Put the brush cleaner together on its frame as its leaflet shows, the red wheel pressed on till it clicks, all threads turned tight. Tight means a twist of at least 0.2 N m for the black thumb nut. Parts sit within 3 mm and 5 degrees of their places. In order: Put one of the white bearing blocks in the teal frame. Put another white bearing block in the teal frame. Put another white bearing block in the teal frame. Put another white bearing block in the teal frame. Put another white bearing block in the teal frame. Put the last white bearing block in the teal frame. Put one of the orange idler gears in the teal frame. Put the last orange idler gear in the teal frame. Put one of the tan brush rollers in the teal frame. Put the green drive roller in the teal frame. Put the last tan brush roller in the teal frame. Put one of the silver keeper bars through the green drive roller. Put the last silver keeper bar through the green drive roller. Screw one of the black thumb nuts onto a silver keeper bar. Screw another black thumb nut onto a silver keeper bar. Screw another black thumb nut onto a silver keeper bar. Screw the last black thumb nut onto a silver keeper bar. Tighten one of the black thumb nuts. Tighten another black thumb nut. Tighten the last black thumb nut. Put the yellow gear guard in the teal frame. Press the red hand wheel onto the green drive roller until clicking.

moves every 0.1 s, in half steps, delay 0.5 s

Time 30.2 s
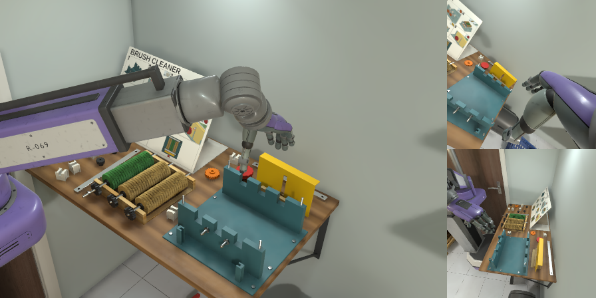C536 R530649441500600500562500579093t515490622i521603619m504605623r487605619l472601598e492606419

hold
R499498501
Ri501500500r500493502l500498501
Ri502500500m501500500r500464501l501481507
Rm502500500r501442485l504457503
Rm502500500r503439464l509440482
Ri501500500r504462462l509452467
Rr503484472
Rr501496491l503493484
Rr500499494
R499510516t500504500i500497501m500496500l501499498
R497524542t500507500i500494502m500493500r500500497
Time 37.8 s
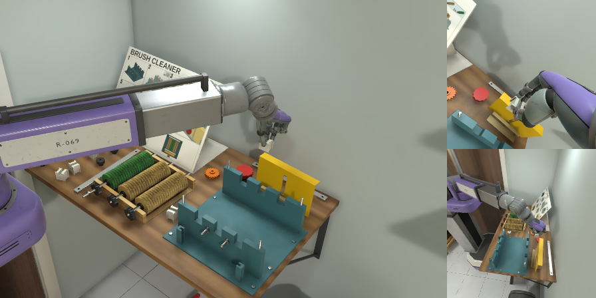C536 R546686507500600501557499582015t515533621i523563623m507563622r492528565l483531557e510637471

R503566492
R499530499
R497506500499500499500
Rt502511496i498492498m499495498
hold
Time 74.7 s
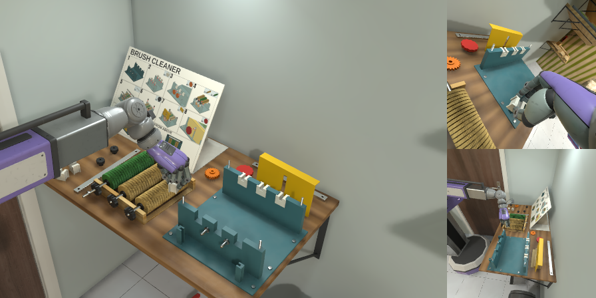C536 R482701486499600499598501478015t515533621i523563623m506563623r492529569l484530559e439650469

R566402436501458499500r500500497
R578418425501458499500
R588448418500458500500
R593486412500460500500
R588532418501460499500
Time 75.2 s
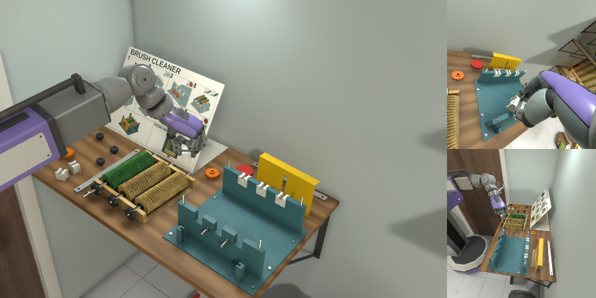C536 R493670476499600499599501513015t516533621i524564623m506563623r492528565l483531556e448624452

R574574429501462499500
R555602445501462499500
R540618460500464500500
R525628472500466500500
R516632482500468500500
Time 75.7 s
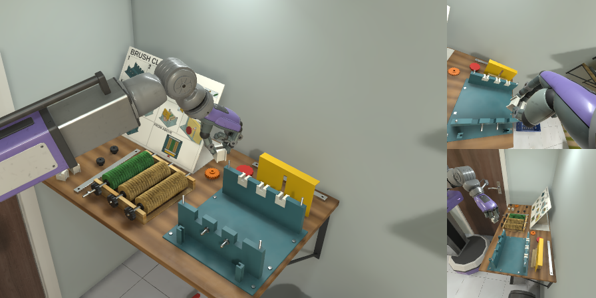C536 R514662456499600499588501547015t516533621i524564623m506563623r492528565l483531556e470617429

R508618489501472499500
R503598494501480499500
R500564497500488500500
R499530499
hold
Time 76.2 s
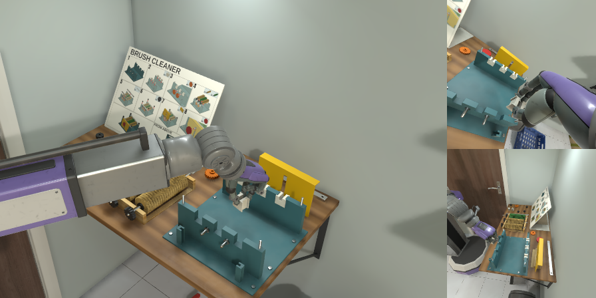C536 R524691446499600500569501572015t516533621i524564623m506563623r492528565l483531556e484642416

hold
R497498500
hold
hold
hold
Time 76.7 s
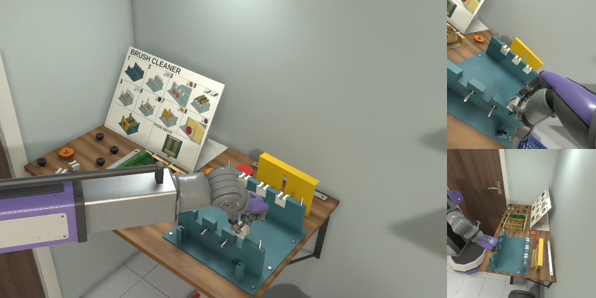C536 R525706446499600500562500579015t516533621i524564623m506563623r492528565l483531556e487654414

R499498501
hold
hold
R499498499
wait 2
R499504499500496497500
R500508497500492497500
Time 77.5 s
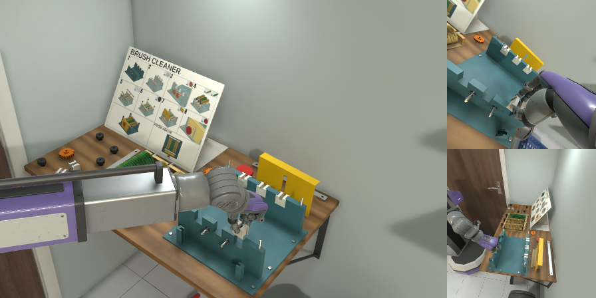C536 R524706446499600500562500579015t516533621i524564623m506563623r492528565l483531556e487654414

R500516497500492497500
R500520497500494500500
R499526499
R499528499
R499530499
R500526500
R500516500
hold
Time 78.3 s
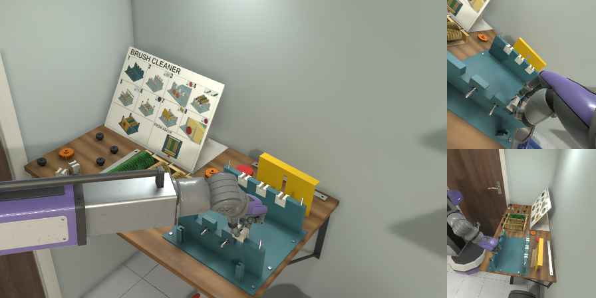C536 R525710446501600500558500582015t516533621i524564623m506563623r492528565l483531556e487658413

R499500499
hold
hold
Rt500509497i499495499m500495498r500500499
Rt500499500i500499500m500499500r500500501l500500501
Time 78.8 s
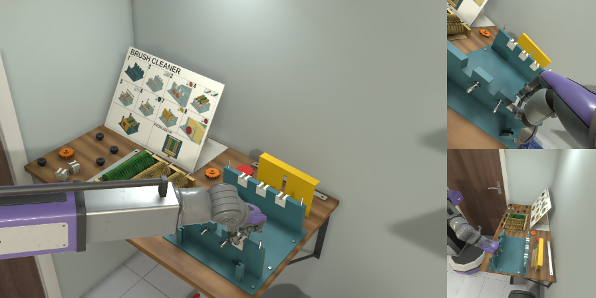C536 R525716446500600500558500582015t516533621i524564623m506563623r492528565l483531556e488662413

Ri500501500m500501500r499500500l500500499
Rr500500499l500500499
Rt500499500i500501500m500501500r500500499l501500500
Ri500501500m500501500l500500501
Rt500494500i500505500m500505500r500500501
Rt500492500i500507500m500507500r500501505l500500506
Ri500505500m500505500r500501506l500500510
Rt500497500i500502500l500499508
Rr500501503l499501505
Rr500501503l500501505
R499484499r500501503l500502504
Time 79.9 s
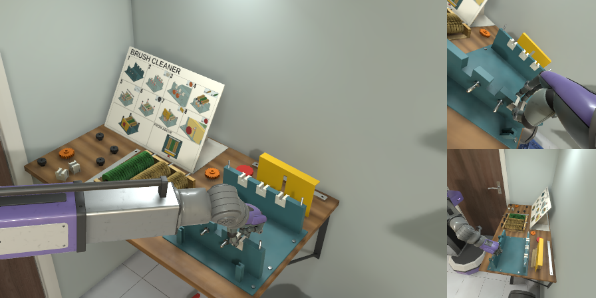C536 R525716446500600500558500582028t515526622i524570623m507569623r492529567l483531557e488663413

R497458500r499501503
R483438511r499501503l500501502
R459430530499502501500
R431442549497504503500l500500502
R409460562496504504500
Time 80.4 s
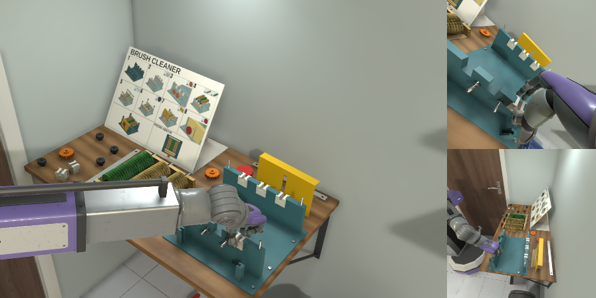C536 R525716446500600500558500582033t515523622i524572623m507571623r492530575l482532567e488662413

R398480571496504504500
R394490575496506504500
R392498576496506504500l501500501
R392502576496506504500
R394508575497506506500
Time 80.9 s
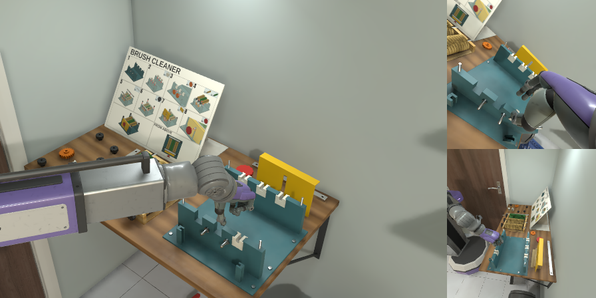C536 R513702454499600498559502580033t515523622i524572623m507571623r491531578l481532570e476650421

R394510575497506506500
R395512573497504506500
R394514575496504504500
R394516575496506504500
R394516575497506506500
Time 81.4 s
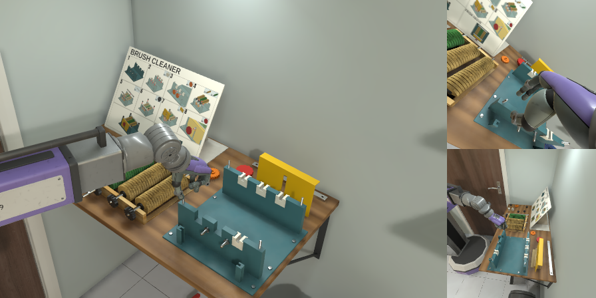C536 R486701474496600494564507577033t515523622i524572623m507571623r491532578l482532570e452648438

R395518573496506507500
R397520575496506507500
R397522575496506504500
R397522572497506506500
R395524573497506506500
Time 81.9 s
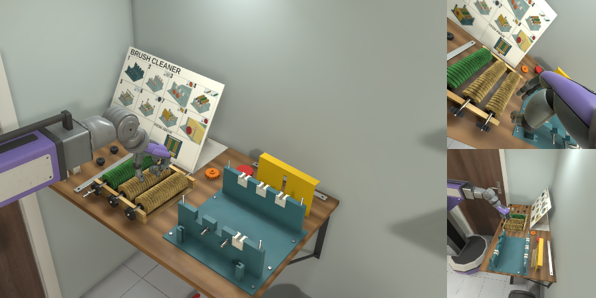C536 R459705493492599491567512573033t515523622i524572623m507571623r491532578l482532570e431651455

R400524572497504506500
R398526573496504504500
R398528571497504506500
R398532571497506506500
R401534571497506506500
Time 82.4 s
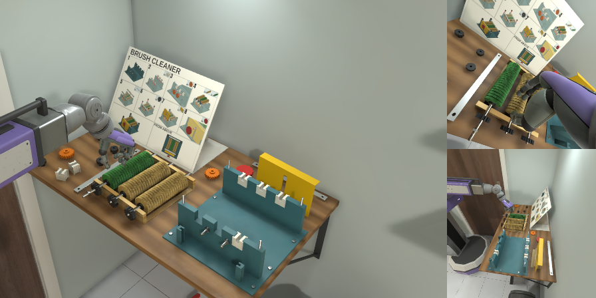C536 R432711512487598487570518569033t515523622i524572623m507571623r491532578l482532570e411655474

R418538559
R442544538500502503500
R469538520
R487518507
hold
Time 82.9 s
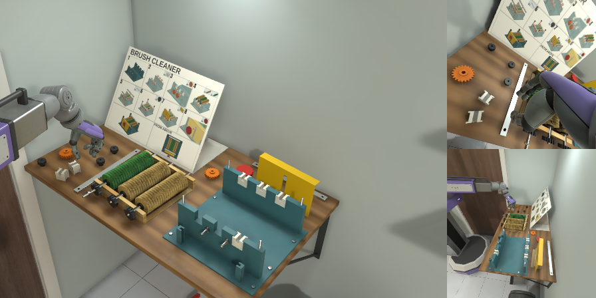C536 R407719531483597484573523565033t515523622i524572623m507571623r491532578l482532570e391661494

hold
hold
hold
hold
R503498497
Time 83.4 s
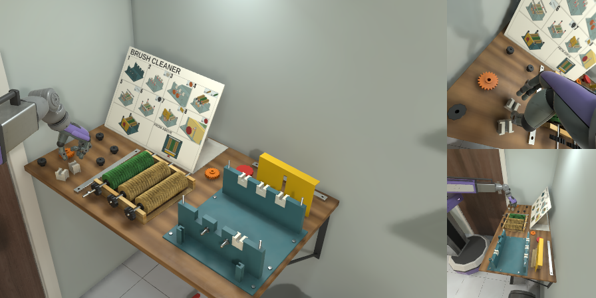C536 R398727537482597484573524564033t515523622i524572623m507571623r491532578l482532570e385667500

R504498496
hold
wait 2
R499514499499500501500
R499530499
R500540500
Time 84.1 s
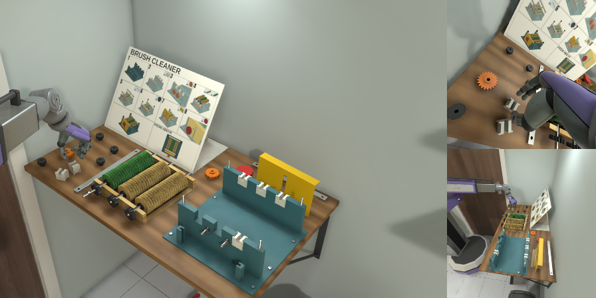C536 R399727537482597484573524564033t515523622i524572623m507571623r491532578l482532570e385667499

R501538499500498500500
R501524499
hold
hold
R500498497
hold
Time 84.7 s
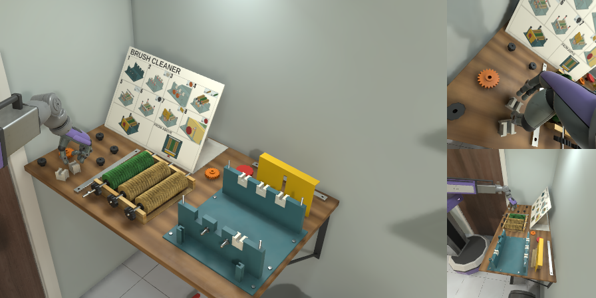C536 R398733537481597483573525564033t515523622i524572623m507571623r491532578l482532570e386673500

Rt500503500i500496500m500496500
Rt500506500i500492500m500495500
Rt500509501i500494500m500495500
Rt500503501i500494500m500495500
Rt500504500i500496499m500495500
Rt500504498m500498499
Rt501513495i499494499m499496498r500499496l501500498
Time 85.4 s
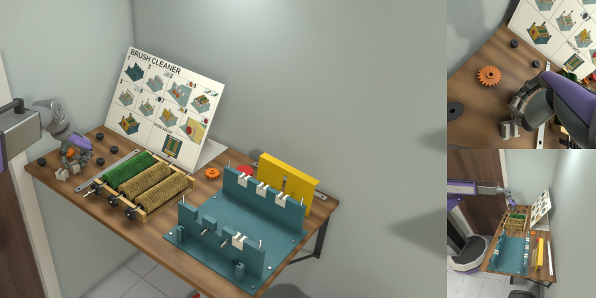C536 R398735537481597483572525564030t515525622i524570623m507569623r491532578l482532570e386674500

Rt502520492i498491498m499492496l502499496
R503484497t502519492i498489497m499491496r500499496
R507460493t502518493i498487497m500489496r500499496l502499496
R525440480m500490496r500499496l501499496
R554430460500498500500r500499496l501499496
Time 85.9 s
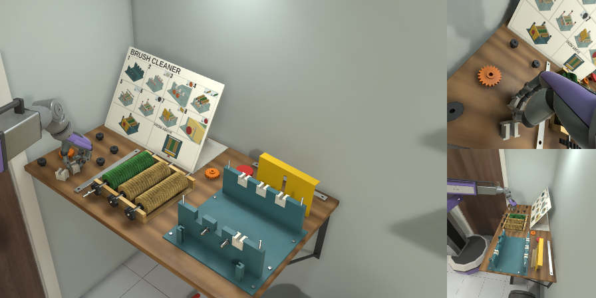C536 R398735537481597483572525564019t515530622i524564623m507564623r491532578l482532570e386674500

R579434443500496500500i498489497r500499496l501500496
R592440434500496500500t503519493r500499496l501500497
R598448431500496500500r500499496l501500497
R600452428500496500500r500499496
R602456427500494500500r500500496l500501498
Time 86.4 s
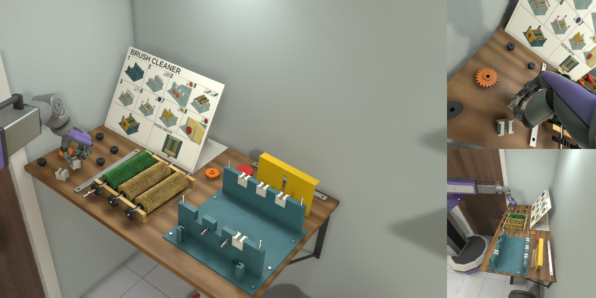C536 R402727534481597484572525564015t515532621i524562623m506563622r491530573l483530563e390665496

R602460427
R600462428499496499500r500500496l500501499
R602462427499496499500
R602466427499494499500
R605468427500494500500
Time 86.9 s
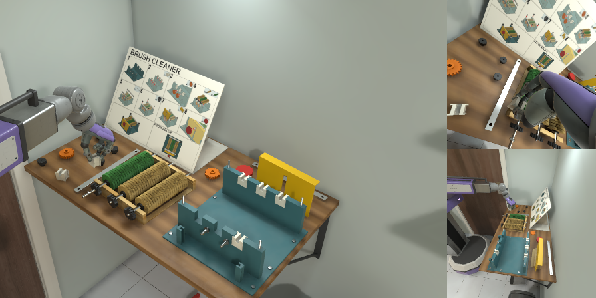C536 R425713518482597483570525567015t515532621i523563623m506563622r492528568l484530558e410655480

R603470428500494500500
R603472425
R605474424500496497500
R605478424499496499500
R603480425499494499500
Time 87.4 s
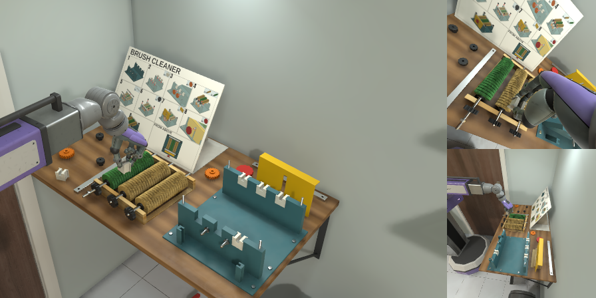C536 R451704500482597482567525570015t515532621i523563623m506563622r492528565l483531556e431647464

R605482427
R606488425500496497500
R606496425500496500500
R602506427499496499500
R598520428499496499500
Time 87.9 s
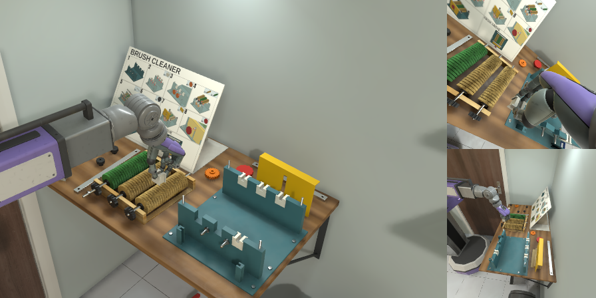C536 R477698481483597482564525573015t515532621i523563623m506563622r492528565l483531556e454643449

R578536442
R550552465
R521546484500498497500
R506524494
hold
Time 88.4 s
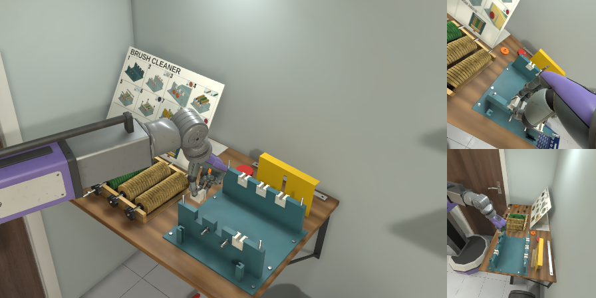C536 R503697463484597481561525575015t515532621i523563623m506563622r492528565l483531556e477643435

R497500500500500500500
hold
hold
R499500499503500497500t502518493r500501498
R497502497507500496500
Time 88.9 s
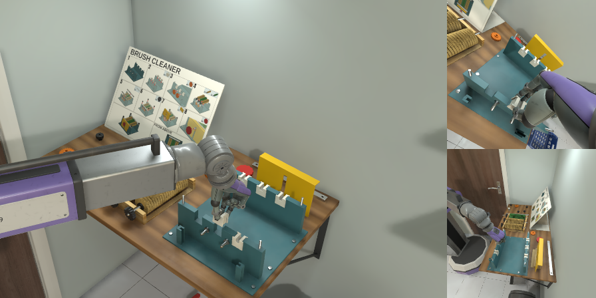C536 R513707456485597481560524577015t515532621i523563623m506563622r492528565l483531556e484650431

R497504497511500494500
R496504499511498494500
R496508499510498496500
R497514497507500496500
R499524499506500497500
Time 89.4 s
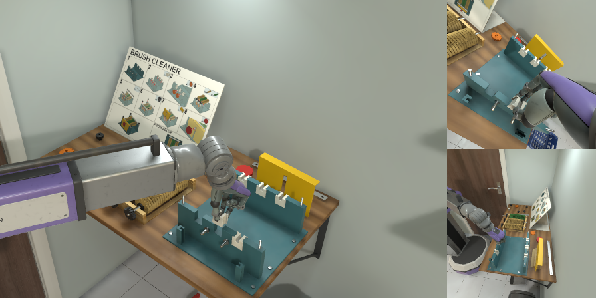C536 R512707456486597482560523577015t515532621i523563623m506563622r492529564l483531556e483651430

R499530499
R499532499
R499530499
R499520499
hold
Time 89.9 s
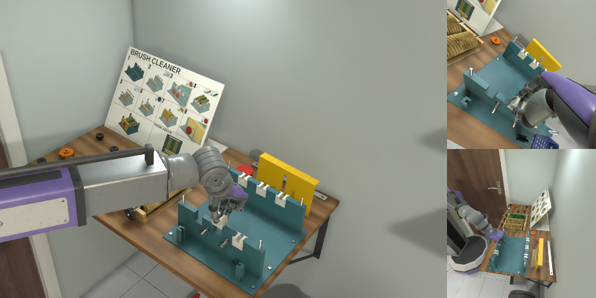C536 R512710456490599490560514579015t515532621i523563623m506563622r492529564l483531556e480655427

hold
Rt502513496i499491498m499493497r500500499
Rt501505499i500497499m500498499
Rt500499500i500501500m500501500r499500500
Rr499500500
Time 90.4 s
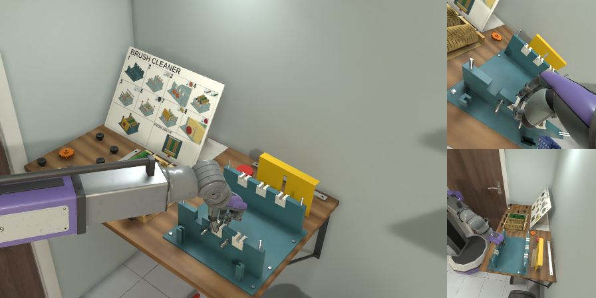C536 R512717456490599491560513579015t515532621i523563623m506563622r492529564l483531556e480660426

Rt500499500m500501500r500500499
Ri500501500r500500499
Rt500497500i500503500m500503500
Rt500493500i500507500m500506500r500500503l500499504
Rt501493500r500501506l500500505
R500498500t501496500l500501509
R500494500i500501500l500501506
R500472500t500500501m500501500r500501503l500500506
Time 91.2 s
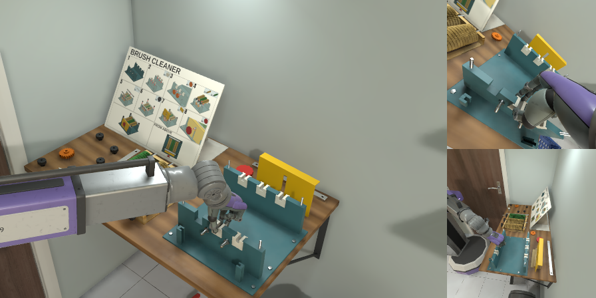C536 R512717456490599490560514579020t515530621i524565623m506565623r492529565l483531556e480660426

R493446501r499501503l500500505
R472430514r499501503
R443432531r499501503
R415448548r500500502l500501502
R398468559r500500502l500501502
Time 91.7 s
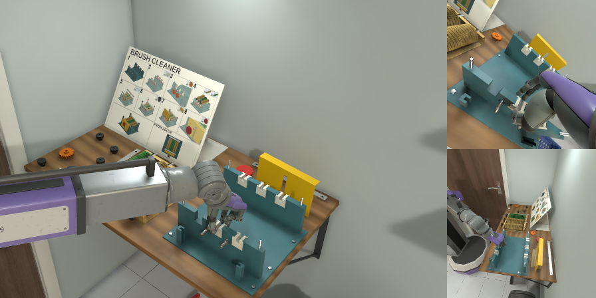C536 R512716456490599490560514579033t515523621i524572623m506571623r492530572l482531564e480659426

R388486564
R388496564l501501502
R387502565
R387506565501498501500
R388510564503494500500
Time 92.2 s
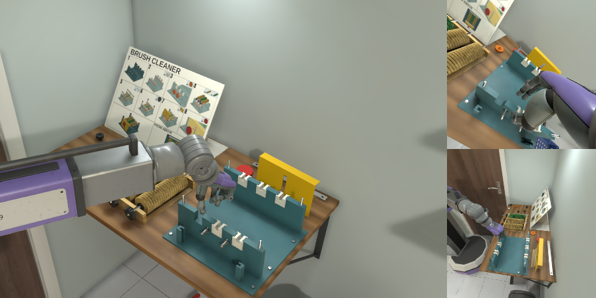C536 R500702463491599490560513579033t515523622i524572623m506572623r491531577l482531569e466647433

R388512564503490500500
R388514564504488499500
R390516562504486499500
R387520562506486497500
R388520564506484497500
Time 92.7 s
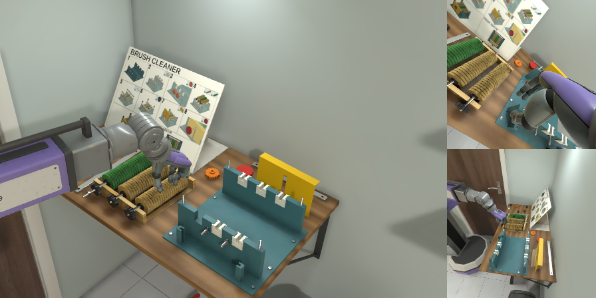C536 R471702480491599490559513579033t515523622i524572623m506572623r491531578l482532570e441648445

R388522564506484497500
R390524562506484497500
R391526561507484499500
R391528561506482500500
R391530561506482500500
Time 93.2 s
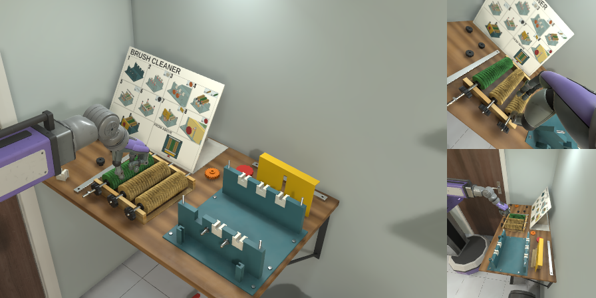C536 R443706496495600492551509586033t515523622i524572623m506572623r491531578l482532570e418652455

R394532561507484499500
R394534561507486499500
R401538557506488500500
R424544542503490500500
R453546527503492500500
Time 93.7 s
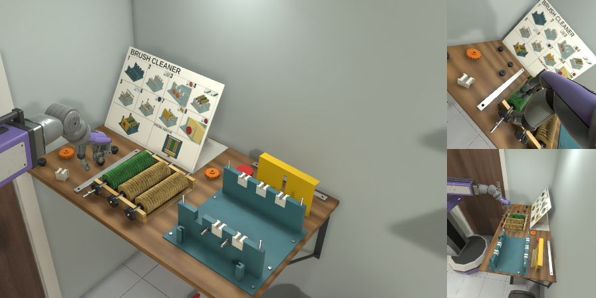C536 R416713513498600496538505592033t515523622i524572623m506572623r491531578l482532570e398659466

R480532511
R494512503
hold
hold
hold
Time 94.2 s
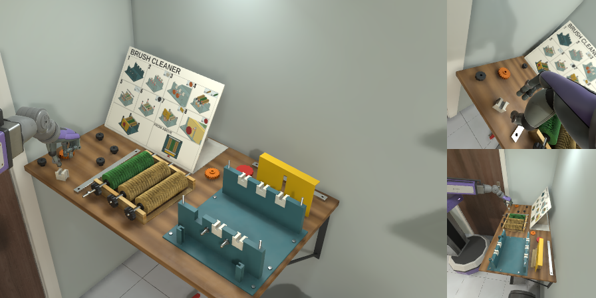C536 R392723526501600499528501596033t515523622i524572623m506572623r491531578l482532570e383668475

R501514499501500501500
R501532499
R501542499
R501538499500500503500
R501522499
R500508497
